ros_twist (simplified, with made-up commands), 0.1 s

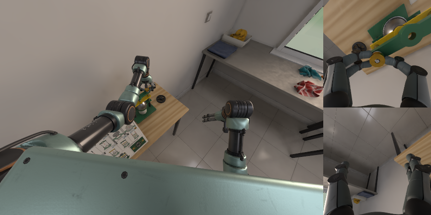R 436 -284 263, 27 -11 -96, 1 99 -11, 126, tips 0 -75 146, 12 74 147, -12 74 147. L 640 179 230, 0 0 -100, -24 97 0, 22, tips 0 22 129, 12 -18 130, -12 -17 130. Base. Camera 123 8 842, 53 6 -85, 12 -99 0

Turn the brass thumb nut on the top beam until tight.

right_twist: {linear: {x: 0.000, y: 0.000, z: 0.000}, angular: {x: 0.00, y: 0.00, z: 0.00}}
right_gripper: {position: 0.126}
right_thumb: {thumb_x: 0.000, thumb_y: 0.000, thumb_z: 0.000}
right_index: {index_x: 0.000, index_y: 0.000, index_z: 0.000}
right_middle: {middle_x: 0.000, middle_y: 0.000, middle_z: 0.000}
left_twist: {linear: {x: 0.000, y: 0.000, z: 0.000}, angular: {x: 0.01, y: 0.02, z: -2.02}}
left_gripper: {position: 0.007}
left_thumb: {thumb_x: 0.000, thumb_y: 0.000, thumb_z: 0.000}
left_index: {index_x: 0.000, index_y: 0.000, index_z: 0.000}
left_middle: {middle_x: 0.000, middle_y: 0.000, middle_z: 0.000}
cmd_vel: {linear: {x: 0.000, y: 0.000}, angular: {z: 0.00}}
